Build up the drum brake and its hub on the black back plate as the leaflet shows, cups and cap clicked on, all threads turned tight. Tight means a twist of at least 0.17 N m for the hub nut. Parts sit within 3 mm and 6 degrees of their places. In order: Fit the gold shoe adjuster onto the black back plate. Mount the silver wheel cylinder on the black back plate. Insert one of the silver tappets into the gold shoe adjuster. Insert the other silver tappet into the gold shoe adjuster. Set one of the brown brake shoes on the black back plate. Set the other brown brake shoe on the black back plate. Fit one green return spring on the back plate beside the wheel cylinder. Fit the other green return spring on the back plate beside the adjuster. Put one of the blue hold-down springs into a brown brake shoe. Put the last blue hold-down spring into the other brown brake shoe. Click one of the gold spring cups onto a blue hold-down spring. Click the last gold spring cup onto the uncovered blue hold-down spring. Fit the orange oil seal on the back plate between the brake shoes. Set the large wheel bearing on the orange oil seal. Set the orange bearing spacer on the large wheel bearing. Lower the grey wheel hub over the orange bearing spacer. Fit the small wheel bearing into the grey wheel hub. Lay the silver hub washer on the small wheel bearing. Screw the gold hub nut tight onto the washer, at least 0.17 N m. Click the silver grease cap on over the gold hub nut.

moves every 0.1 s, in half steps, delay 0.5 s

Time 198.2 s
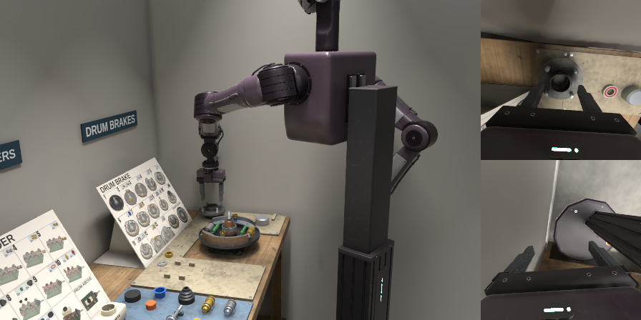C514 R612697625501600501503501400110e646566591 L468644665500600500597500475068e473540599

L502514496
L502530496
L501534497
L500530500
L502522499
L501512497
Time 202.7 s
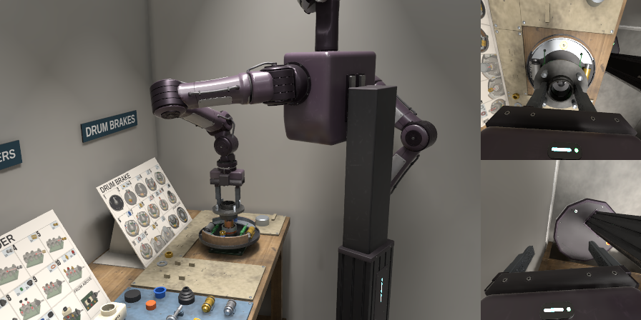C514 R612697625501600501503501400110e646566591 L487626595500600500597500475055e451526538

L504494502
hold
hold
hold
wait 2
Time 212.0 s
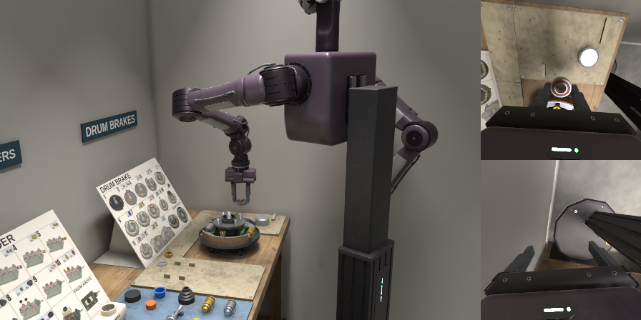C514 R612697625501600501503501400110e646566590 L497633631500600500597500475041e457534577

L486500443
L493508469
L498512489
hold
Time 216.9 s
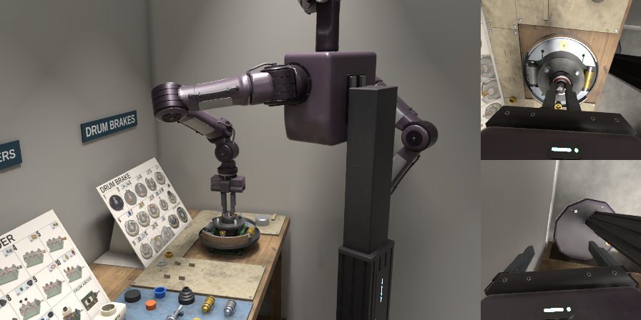C514 R612697625501600501503501400110e646566591 L487631595500600500597500475018e451529541

L503512501
hold
L502502499
hold
hold
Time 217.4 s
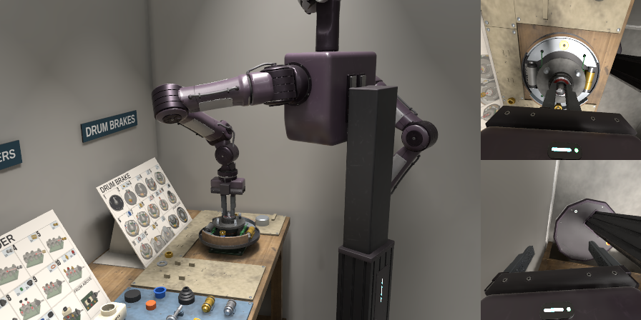C514 R612697625501600501503501400110e646566591 L487634595500600500597500475018e451530541

L502478499
L501458497500500500512
L489452490
L473460479500500500522
L446482465
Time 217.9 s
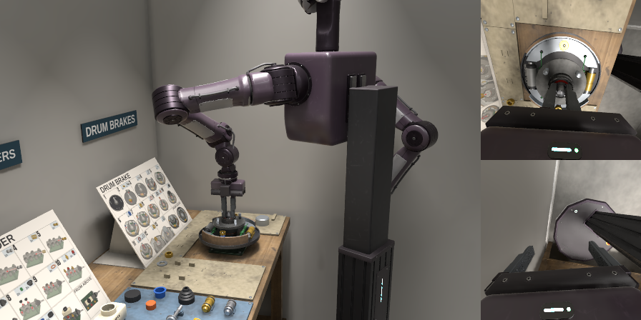C514 R612697625501600501503501400110e646566591 L487635595500600500597500475018e451531541

L421504452500500500523
L412518444e525488422
L411524442e525488433
L412528444
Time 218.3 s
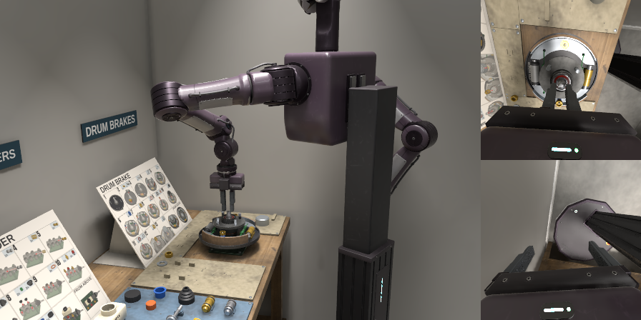C514 R612697625501600501503501400110e646566591 L486628594500600500597500475018e451528538

L414532445
L416534448
L418538450501500502500
L423548451
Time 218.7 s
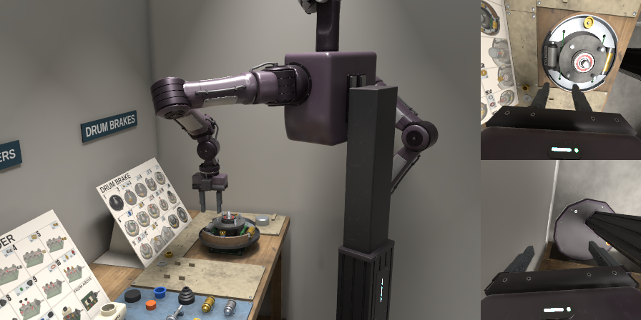C514 R612697625501600501503501400110e646566591 L468628583500600500597500475045e457524518

L430554454
L451554469
L473548483
L491534494e489508523
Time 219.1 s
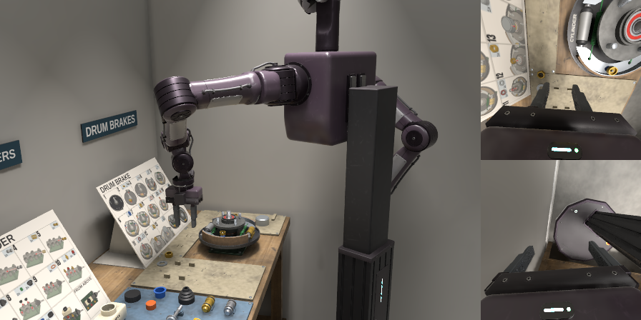C514 R612697625501600501503501400110e646566591 L448636571501600500597499475045e460525512

L502518499
L504506502
hold
hold
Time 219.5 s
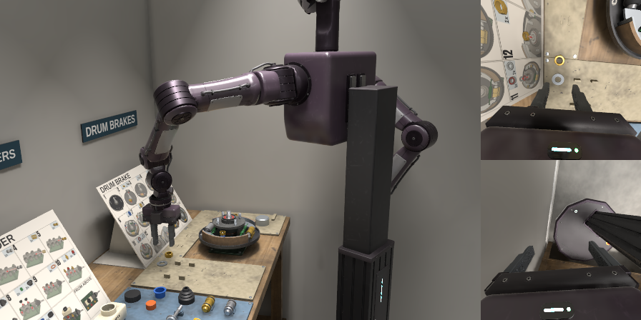C514 R612697625501600501503501400110e646566591 L435647563501600500597499475045e459527514

hold
hold
hold
hold
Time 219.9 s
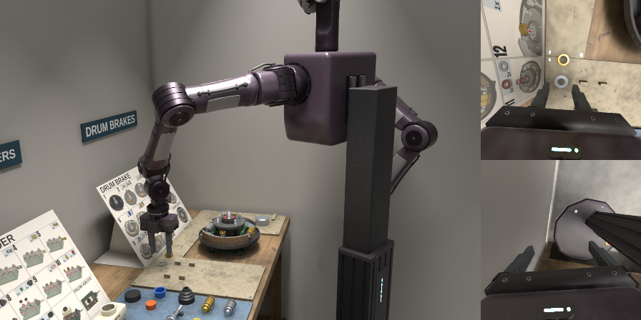C514 R612697625501600501503501400110e646566591 L433652562500600500597500475045e458528517

hold
L502514499
L503530498
L504534500
L503528501
L503520501e500516507
L502512499e503516501
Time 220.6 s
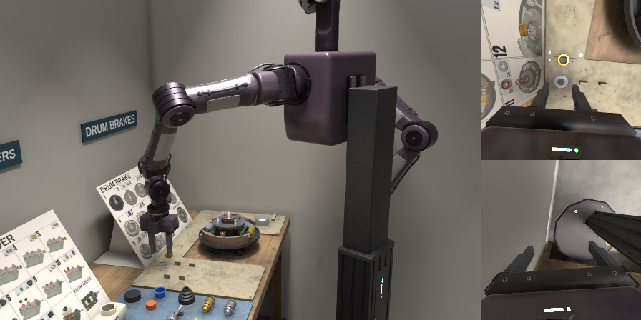C514 R612697625501600501503501400110e646566591 L433652562500600500597500475045e458528517

L502504499
hold
hold
L503498501500500500478
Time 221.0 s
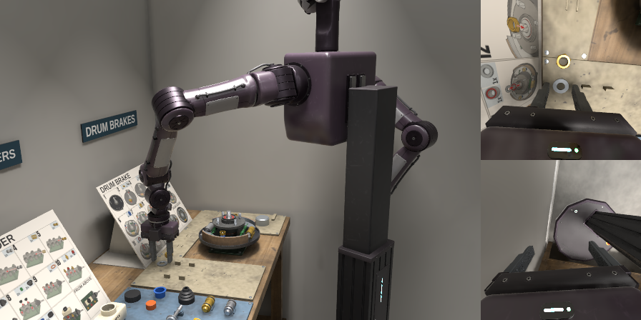C514 R612697625501600501503501400110e646566591 L433659562500600500597500475045e456532521

hold
hold
hold
hold
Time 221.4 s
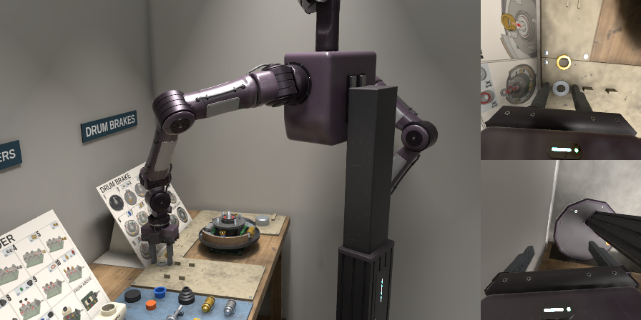C514 R612697625501600501503501400110e646566591 L433661562500600500597500475045e457533521

hold
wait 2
L503478501
L506454501
L516430507
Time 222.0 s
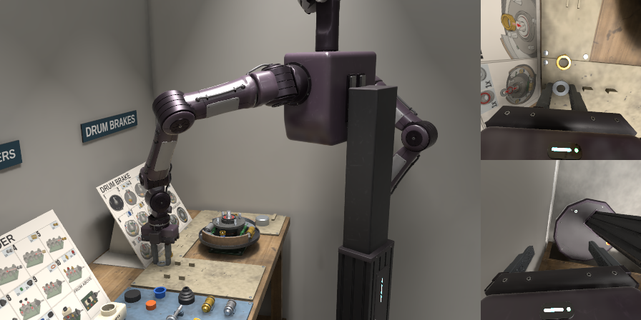C514 R612697625501600501503501400110e646566591 L433661562500600500597500475032e457533521

L531416516
L551418530
L566432539
L576444547
L581452549
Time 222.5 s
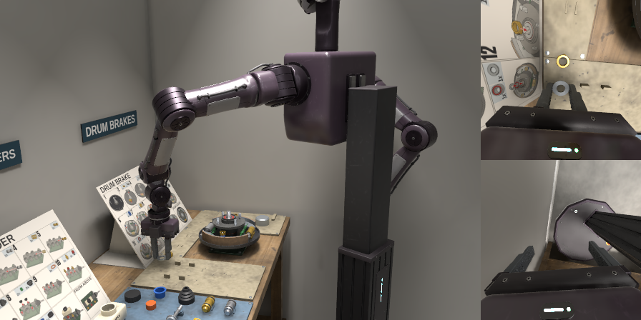C514 R612697625501600501503501400110e646566591 L434655562500600500597500475032e458531518

L585460551
L586466553e480496536
L586470553
L586474553
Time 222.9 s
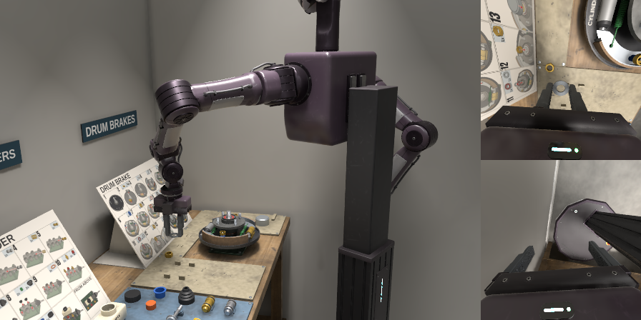C514 R612697625501600501503501400110e646566591 L446638569500600500597501475032e461526511

L591480552
L587486550
L568496543
L549504531
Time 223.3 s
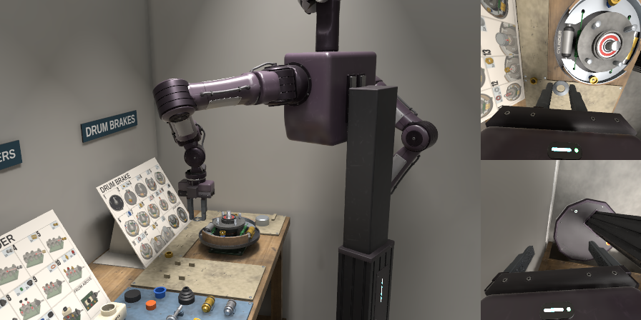C514 R612697625501600501503501400110e646566591 L464629581500600500597501475032e458525515

L528508516
L511510503500500500500e499502517
L503506498
hold
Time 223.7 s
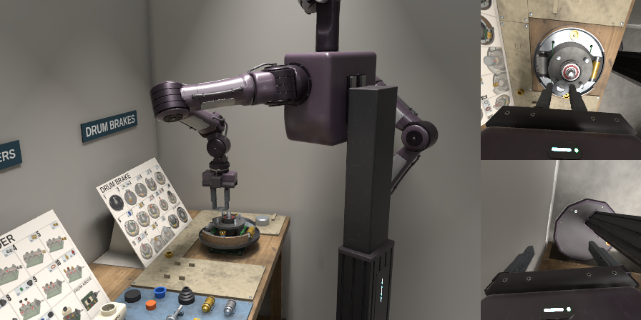C514 R612697625501600501503501400110e646566591 L484626593500600500597500475032e452528533

hold
hold
hold
hold
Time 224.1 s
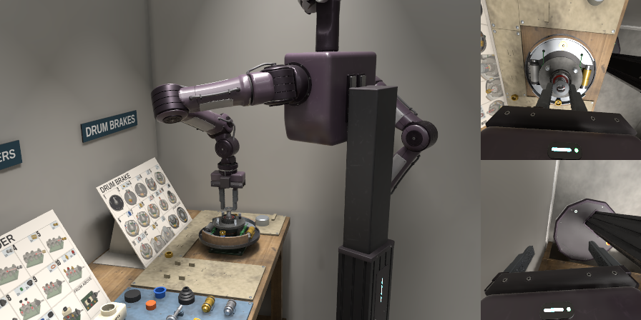C514 R612697625501600501503501400110e646566591 L488628595500600500597500475032e451530538

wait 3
L502508499
L503516501
L503520501
L502522499
L502518499
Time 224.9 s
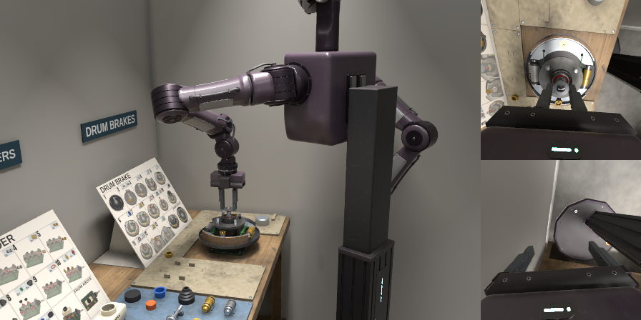C514 R612697625501600501503501400110e646566591 L487628595500600500597500475032e451530538

L504512500
hold
hold
hold
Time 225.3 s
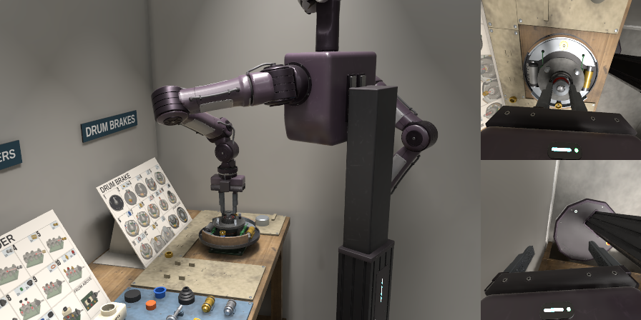C514 R612697625501600501503501400110e646566591 L487632595500600500597500475032e452531539

L502498499500500500510
L502498499500500500508
hold
hold
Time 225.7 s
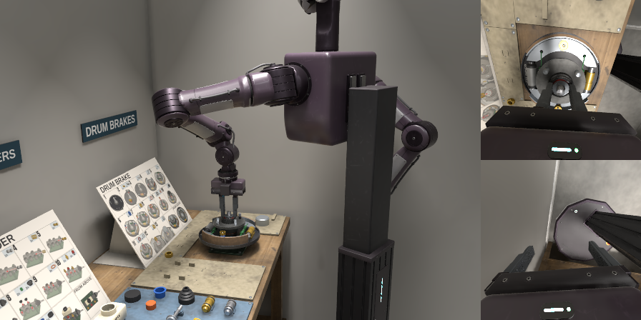C514 R612697625501600501503501400110e646566591 L487634595500600500597500475032e452533539

hold
hold
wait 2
L502480499
L499462498
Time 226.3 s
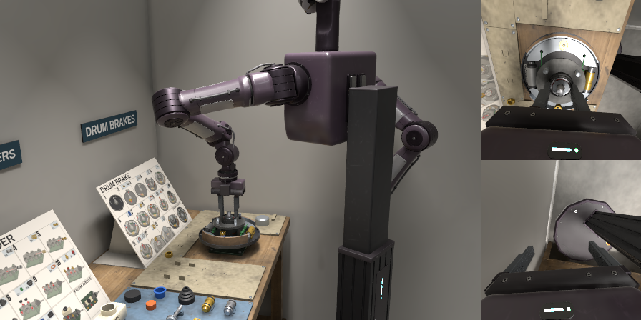C514 R612697625501600501503501400110e646566591 L487634595500600500597500475040e452532539

L490458495500496500500
L474466488500492500500
L449484478500488500500
L425504469500486500500
L414518463500486500500e516486446
L413526462500486500500
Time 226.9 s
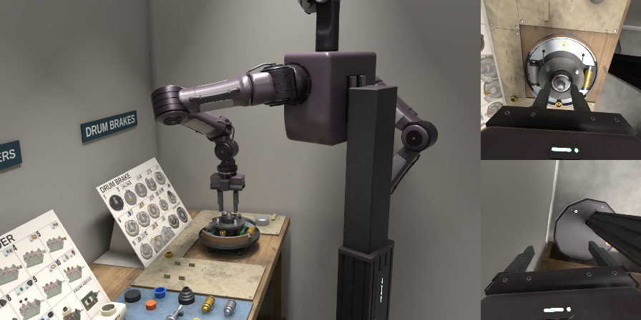C514 R612697625501600501503501400110e646566591 L487629595500600500597500475040e452531538

L415530465500486500500
L418532466500486500500
L419536468499486503500
L422542468499488503500
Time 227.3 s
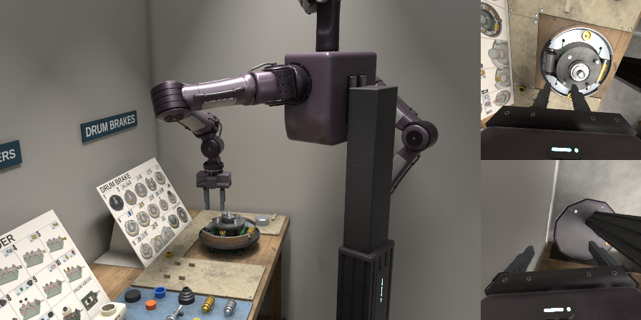C514 R612697625501600501503501400110e646566591 L473627590500600500599500484040e454527527

L428550471500488500500
L439554474500486500500
L462550484501490502500
L483542492501494502500
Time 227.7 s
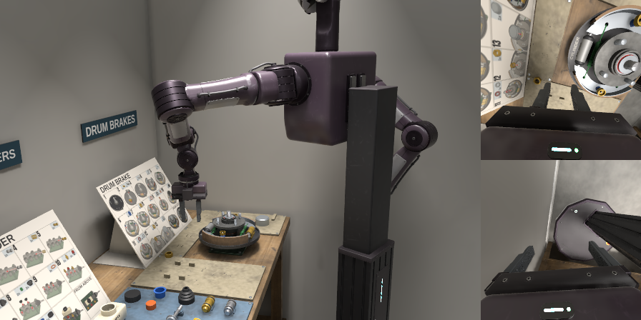C514 R612697625501600501503501400110e646566591 L454634582501600500600499495040e457526519

L496526498
L503514501e496502512
hold
L503500501
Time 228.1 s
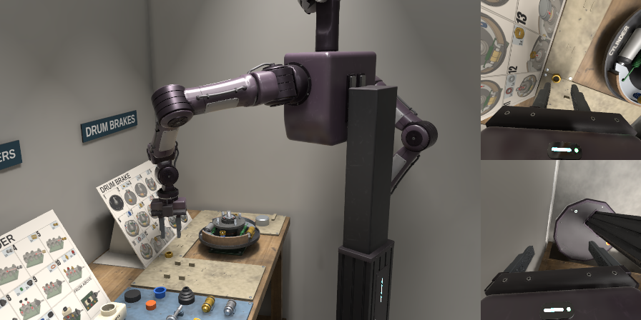C514 R612697625501600501503501400110e646566591 L438646575501600500600499505040e456529520

hold
hold
hold
hold
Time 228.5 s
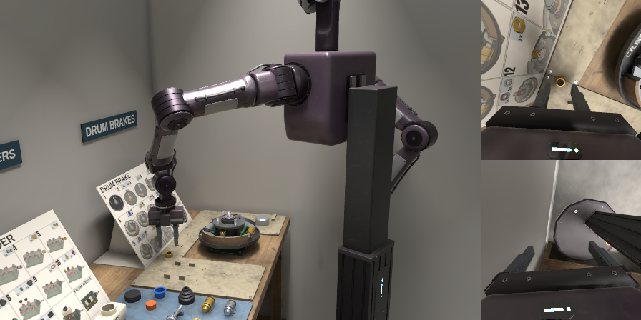C514 R612697625501600501503501400110e646566591 L437652575501600500600499506040e456532523

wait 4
L503498501
hold
hold
L503512501500494500500
L502528499499488503500
L500532500499490503500
L501528502500494500500
L503520501
L503512501
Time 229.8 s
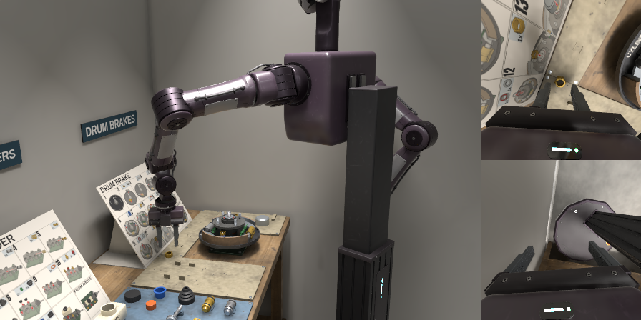C514 R612697625501600501503501400110e646566591 L437652575500600500600500507040e455532524

hold
L503500498
L504498500500500500473
hold
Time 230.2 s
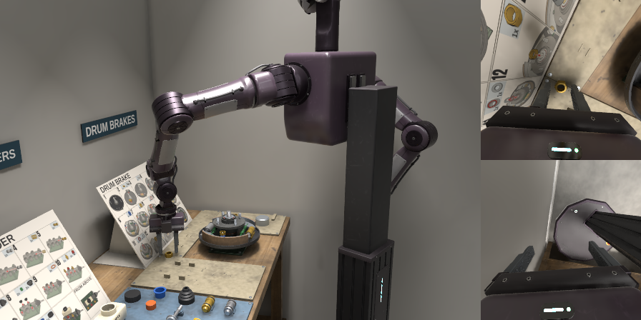C514 R612697625501600501503501400110e646566591 L437659575500600500599500514040e455536527

L503498501
hold
hold
hold
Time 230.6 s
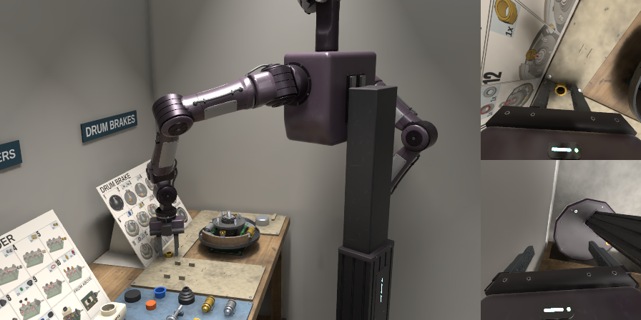C514 R612697625501600501503501400110e646566591 L437660575500600500599500514040e455536528

hold
hold
L503476501
L506450501500498500500
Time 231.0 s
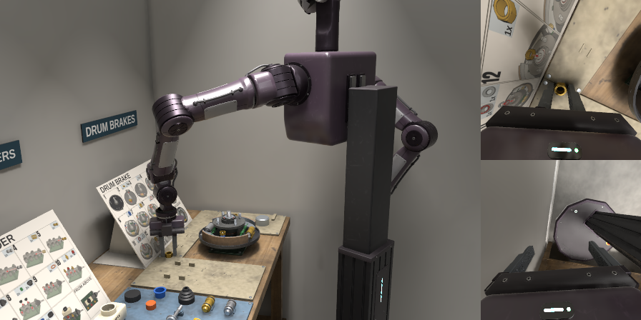C514 R612697625501600501503501400110e646566591 L437660575500600500599500514024e455536528

L518426506500490500500
L534410514500482500500
L556414522500476500500
L574426529500472500500e503478486
L586440534498472501500
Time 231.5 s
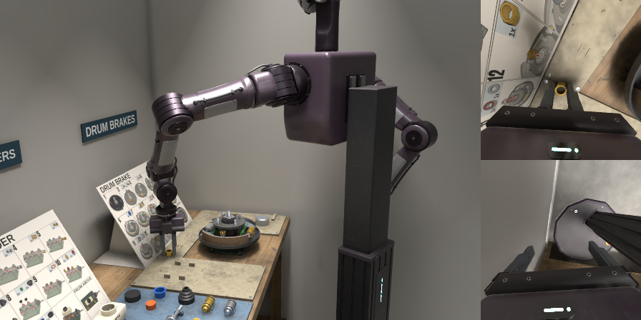C514 R612697625501600501503501400110e646566591 L437655575500600500599500514023e455534525

L593450537499472498500
L597458539499470498500
L598466538500470500500
L600472537500470500500
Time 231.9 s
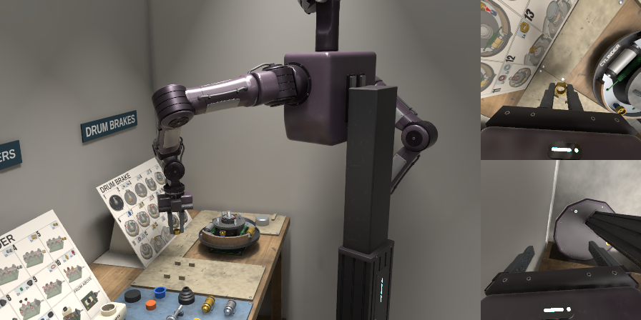C514 R612697625501600501503501400110e646566591 L446639579500600500596500529023e457529519

L596478537500468500500e480508564
L578490532500470500500
L556502522500476500500
L531510512500484500500
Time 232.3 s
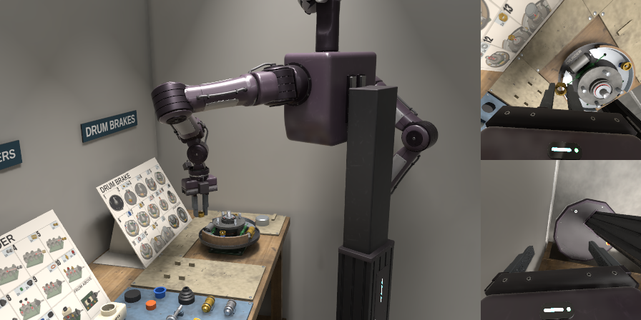C514 R612697625501600501503501400110e646566591 L466628587500600500587501549023e456528521

L513510502499492498500
L503506498
hold
hold
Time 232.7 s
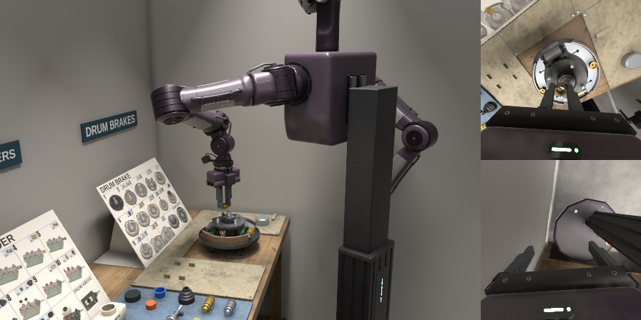C514 R612697625501600501503501400110e646566591 L486625595499600500573501568023e452531536

hold
hold
hold
hold
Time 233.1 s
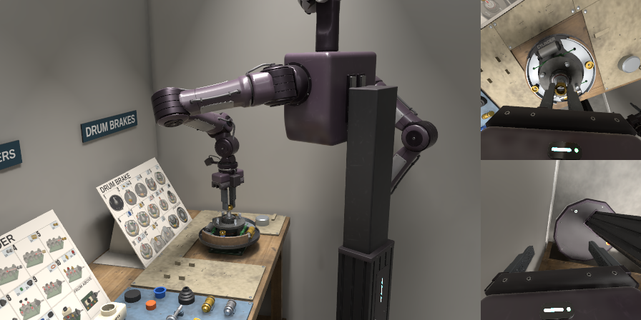C514 R612697625501600501503501400110e646566591 L487627595500600499570501571023e452532537

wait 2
L502506499503500501500
L502512499
L502516499
L503518498
L503514501
L503510501
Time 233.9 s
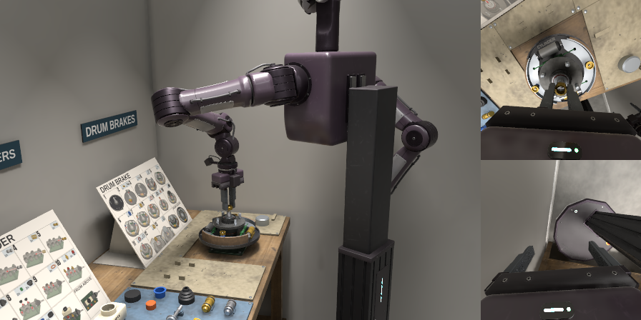C514 R612697625501600501503501400110e646566591 L487628595500600500570500571023e452532537

hold
hold
L504502500500532500500
L504500500502566499500e500492504
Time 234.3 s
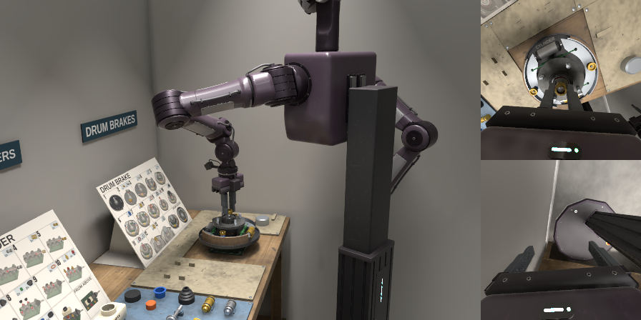C514 R612697625501600501503501400110e646566591 L487631595500600500570500571023e452534537

L504500500502588499500
L504500500500600500500
L503500498500602500500e498492504
L503500498502602499500
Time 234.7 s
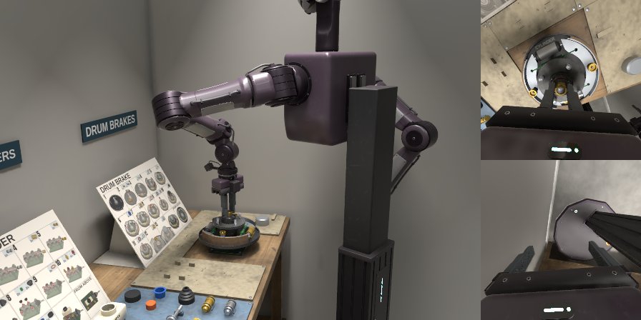C514 R612697625501600501503501400110e646566591 L487632595500600500573500568023e452534537

L502500499500604500500e495484508
L502500499500604500500
L502500499500604500500
L502500499500602500500
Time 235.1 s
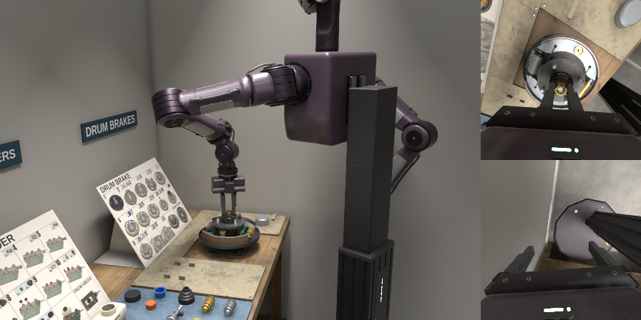C514 R612697625501600501503501400110e646566591 L487632595500600500600500506023e452533538

L502500499500602500500e496486509
L502500499500604500500
L502500499499604498500
L502500499499604498500e496486509
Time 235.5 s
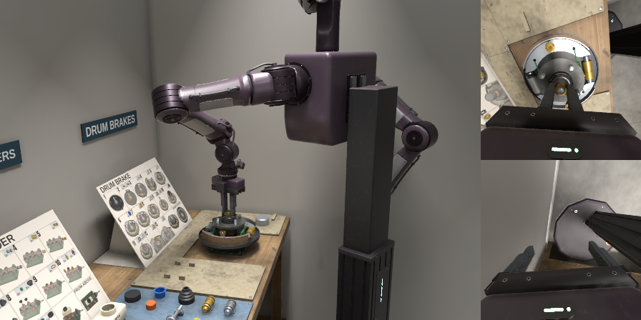C514 R612697625501600501503501400110e646566591 L487632595500600500567500426023e451529540

L500500500500604500500
L500500500500602500500
L500500500500602500500e499484514
L501500502500604500500e500496507
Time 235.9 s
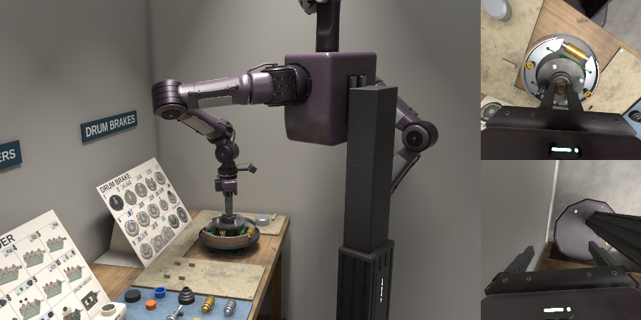C514 R612697625501600501503501400110e646566590 L488632595500600500495500400023e451527542

L501500502500604500500
L501500502500602500500
L501500502500604500500e500502500
L501500502500604500500
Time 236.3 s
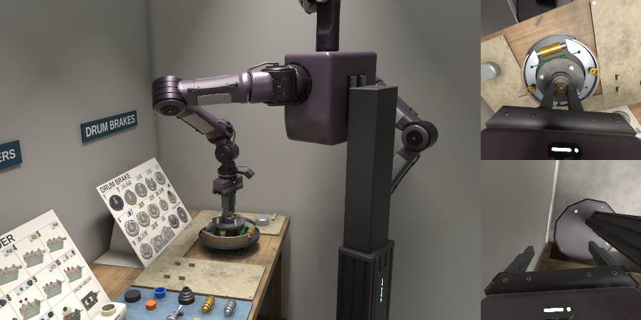C514 R612697625501600501503501400110e646566591 L487632595500600500432500426023e450525543

L503500501500602500500
L503498501500602500500e502504499
L503498501500604500500e503510493
L503498501500604500500
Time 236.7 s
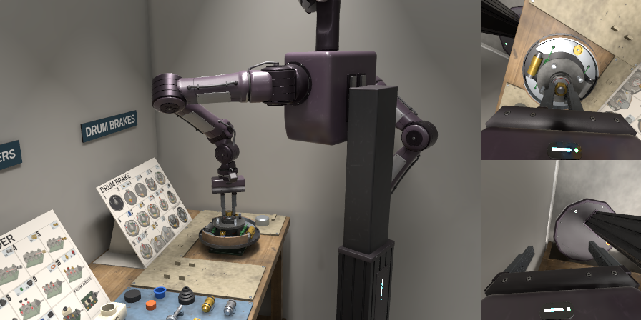C514 R612697625501600501503501400110e646566591 L487632595500600500400500497023e450523545

L503498501500604500500
L503498501500602500500
L503498501500592500500
L503498501500576500511
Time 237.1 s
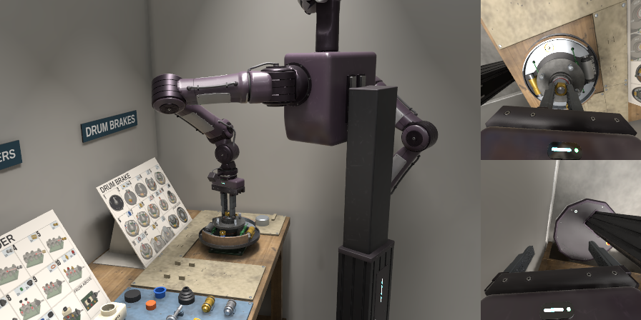C514 R612697625501600501503501400110e646566591 L487632595500600500435500576023e450524544

L503498501500546500500
hold
hold
hold
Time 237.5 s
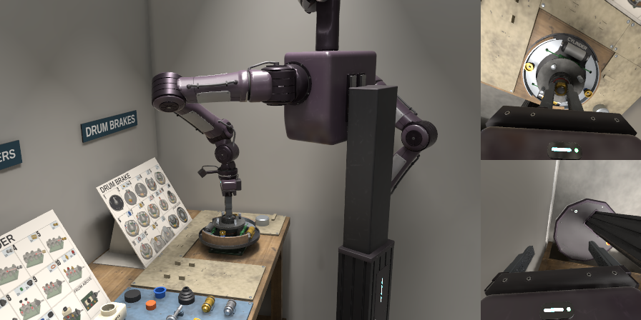C514 R612697625501600501503501400110e646566591 L487632595500600500497500600023e450523545

hold
L502500499500498500500
L503502498500484500500
L503504498500466500500
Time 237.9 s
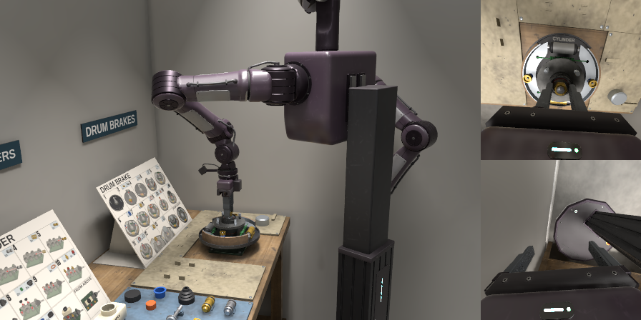C514 R612697625501600501503501400110e646566591 L487632595500600500525500597034e450521546

L502502499500446500500e499504498
L502500499500428500500
L503498498498412501500
L503498498498400501500
L502500499501394502500
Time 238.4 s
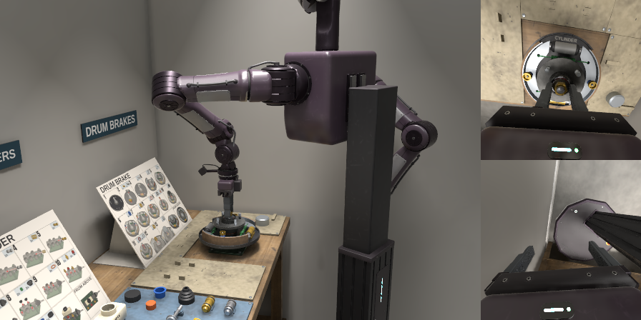C514 R612697625501600501503501400110e646566591 L487633595500600500517500599034e450522546

L502500499501394502500
L503498501500394500500e501510494
L502498499500394500500
L502500499500394500500
